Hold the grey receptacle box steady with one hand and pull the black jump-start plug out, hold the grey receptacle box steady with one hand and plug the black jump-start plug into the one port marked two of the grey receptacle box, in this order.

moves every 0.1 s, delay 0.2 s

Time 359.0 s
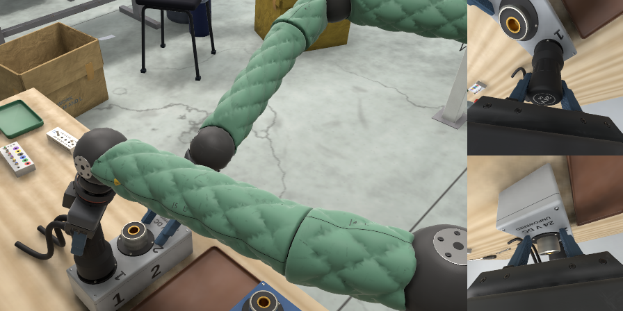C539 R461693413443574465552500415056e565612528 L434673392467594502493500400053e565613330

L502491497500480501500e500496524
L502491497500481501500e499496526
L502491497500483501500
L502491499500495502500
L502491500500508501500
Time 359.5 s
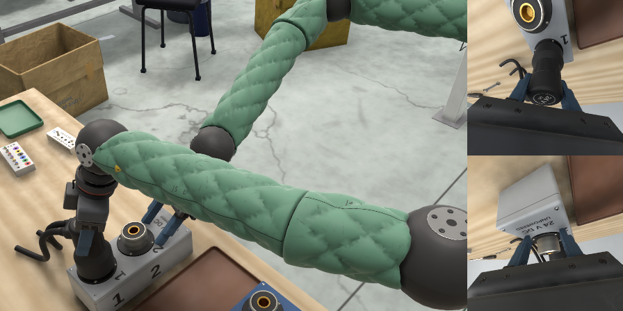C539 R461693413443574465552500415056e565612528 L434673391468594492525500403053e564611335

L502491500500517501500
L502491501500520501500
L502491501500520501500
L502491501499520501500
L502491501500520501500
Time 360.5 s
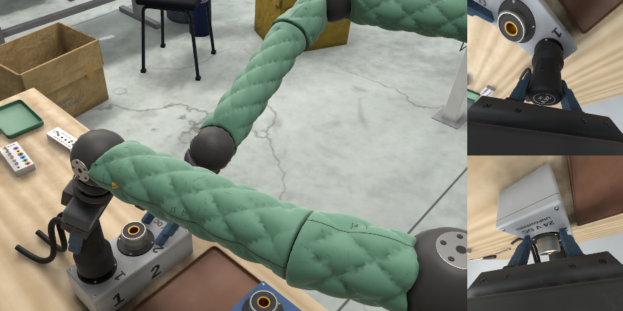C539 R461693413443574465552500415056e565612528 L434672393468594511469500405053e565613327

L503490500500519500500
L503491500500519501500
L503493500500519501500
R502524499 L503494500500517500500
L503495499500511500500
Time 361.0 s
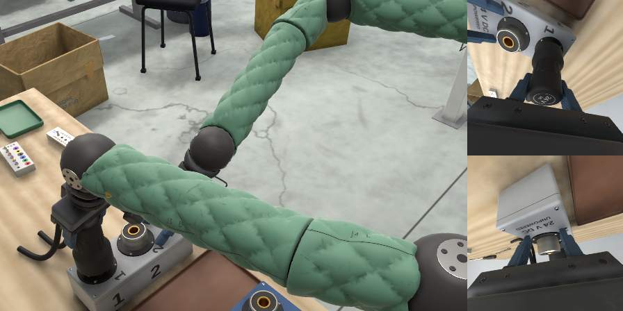C539 R461693413443574465552500415056e565612528 L435671394473594521439500421053e565615327

hold
R502524499 L502496498
hold
hold
L502489498
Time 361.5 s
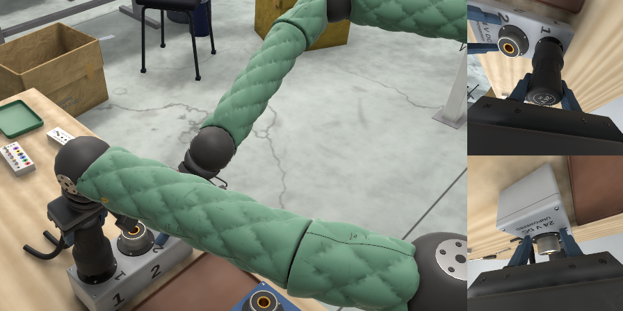C539 R461693413443574465552500415056e565612528 L435670394475594524431500427053e565615328

L502483498
R502523499 L502476499
R502522499 L504478501
R502521499 L509479507e499491506
R502520499 L516484513e499493499
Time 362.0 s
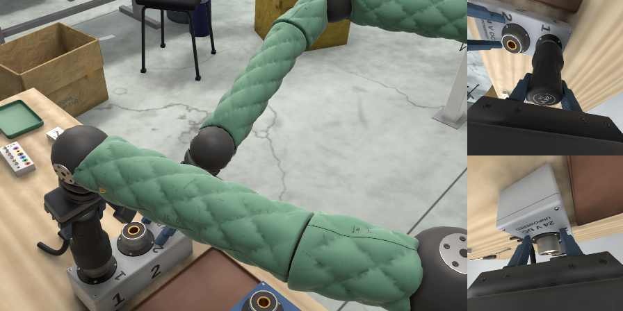C539 R461693413443574465552500415056e565612528 L436663394475594523431500427053e565612328

R502519499 L523489522e501498495
R502518499 L530496529e500504495
R502517499 L530499529e500506498
R502516499 L526502524e500505500
R502515499 L518504516
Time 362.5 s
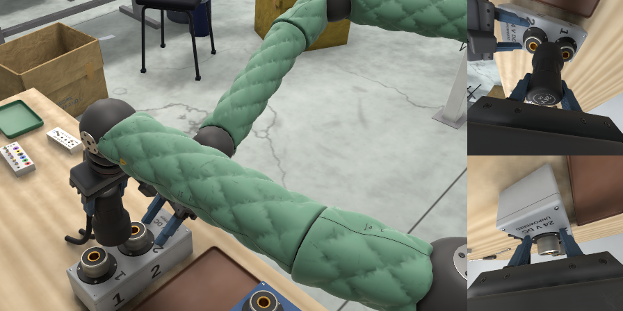C539 R461693413443575466552500415056e564612528 L447660405475594523431500427053e565610320

R502514499 L510506507
hold
hold
hold
hold
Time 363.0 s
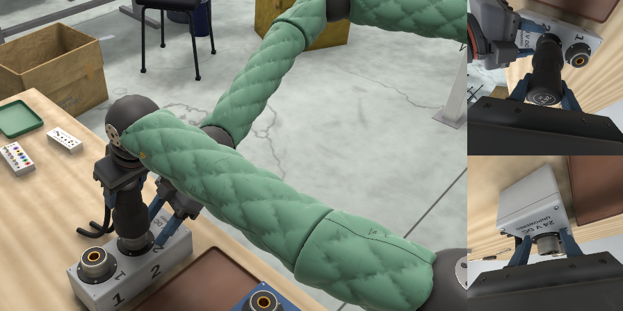C539 R461693413444575466552500415056e564612528 L451663410476594523431500427053e566611319

hold
hold
hold
L502496499
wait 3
L501501499501501501500
L501504499502501501500
L501507499502500501500
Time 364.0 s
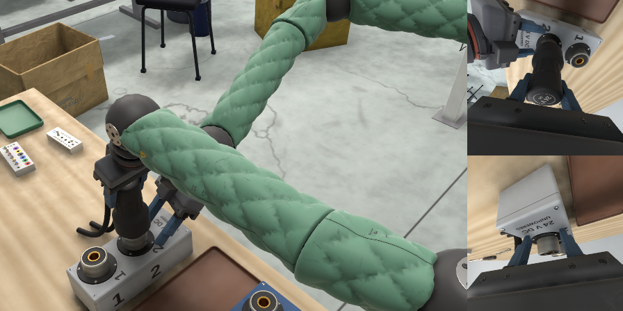C539 R461693413444575466552500415056e564612528 L452663410475594523431500427053e566611318

L501507499
L502510500
L502512499
L502513499
L501515499
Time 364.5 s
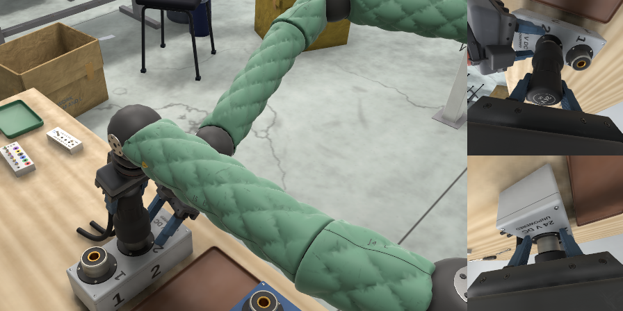C539 R461693413444575466552500415056e564612528 L452668410475593525431501428053e566615317

L501518499499498500500
L501524499499495500500
L500523498500491499500e498512515
L500527498500487499500e498511514
L500528498500487499500
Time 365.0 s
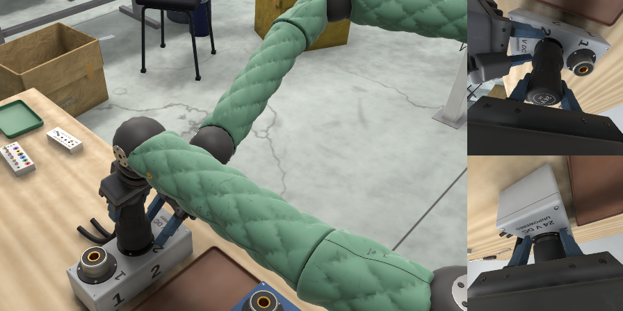C539 R461693413443575466552500414056e564612527 L452672410472593524434500425053e566617318

L500526498499490499500
L500523497
L501522498
L501518498500499499500
L501512498500500499500
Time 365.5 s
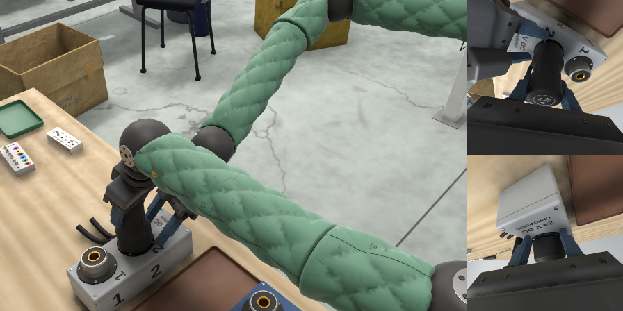C539 R461693413443575466552500414056e564612527 L451675410469593520446500416053e566617319

L501506498500501499500
L501500498
L502496498
L502494498
L502493498
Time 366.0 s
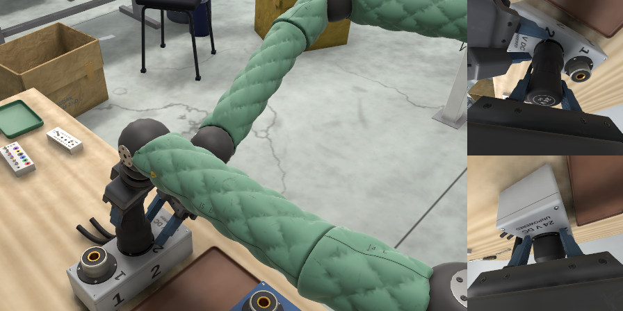C539 R461693413444575466552500414056e564612527 L451675410470593520445501416053e566617318

hold
hold
L502495498499501500517
hold
hold
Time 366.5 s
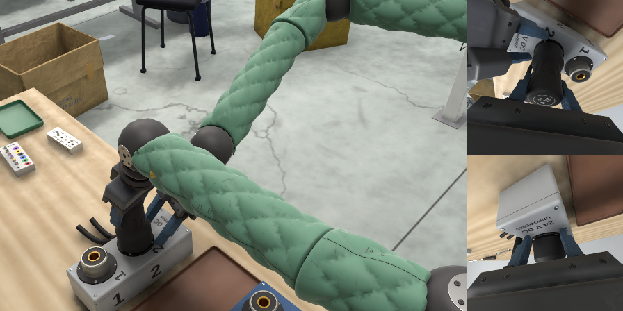C539 R461693413444575466552500414056e564611528 L451675410470593520445501416053e566617317

hold
L501501500500500499500
hold
R502511499 L501497499
R502507499 L503491498
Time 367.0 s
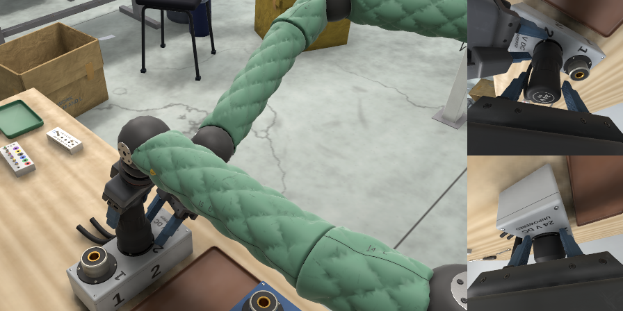C539 R461693413444575466552500414056e564612528 L451674409471593520445500417070e566616318

R503497500 L505481496e499493503
R505483503 L509470495e498486500
R512469509 L512459493e500483495
R521462518 L515451492e499481496
R526465523 L514450492e500482497
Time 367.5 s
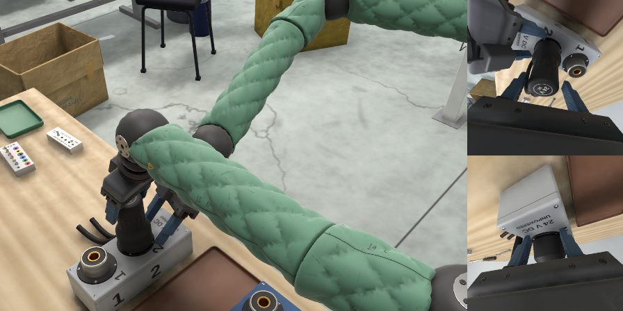C539 R461690414445576467552500414056e566608531 L453666408471594520445501417070e567609313

R524472523e507496511 L512455494e500484501
R519481518 L508467495
R512488512e507496509 L505478495
R507493506 L503488496
hold
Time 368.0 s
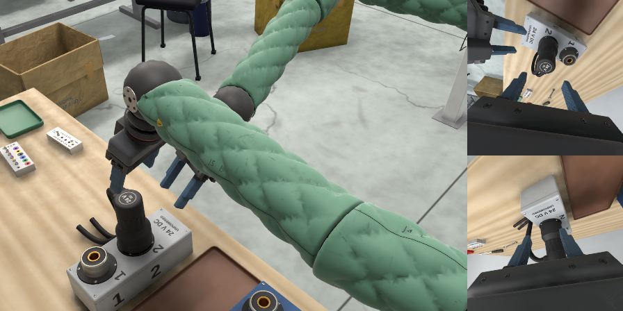C539 R473675424445576467552500414056e575602543 L458644405471593520445500417070e568600307

hold
hold
hold
hold
hold
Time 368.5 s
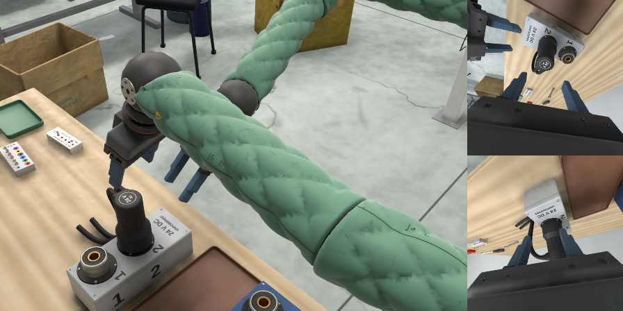C539 R473674425445577467552500414056e576601544 L458642404471594520445501417070e568599306

L502499499
R502499499
hold
hold
L502498500
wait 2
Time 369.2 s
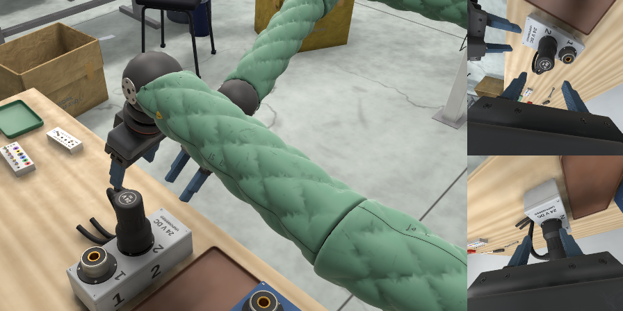C539 R474674425445577467552500414056e576601544 L459643404471594520445500417070e568599306

hold
hold
hold
hold
hold
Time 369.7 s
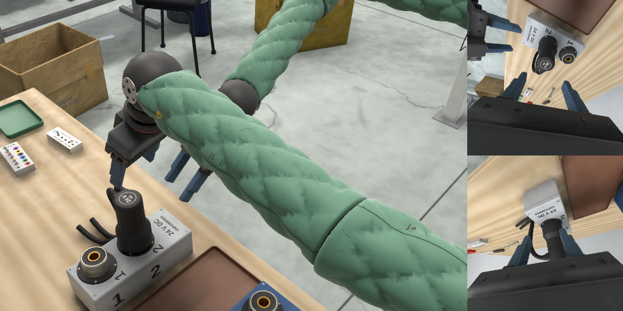C539 R474674425445577467552500414056e576601544 L459642405471594520445500417070e568599306

hold
hold
hold
hold
hold
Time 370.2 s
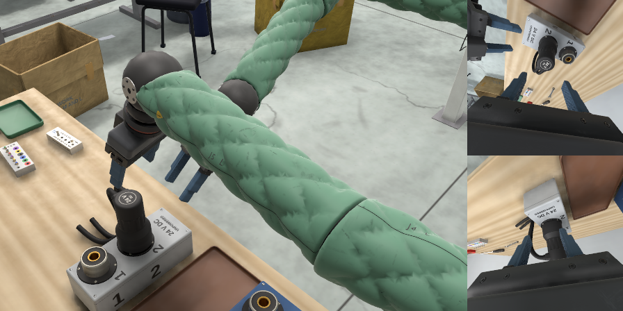C539 R474674425445577467552500414056e576601544 L459642405471594520445500417070e568599306

done
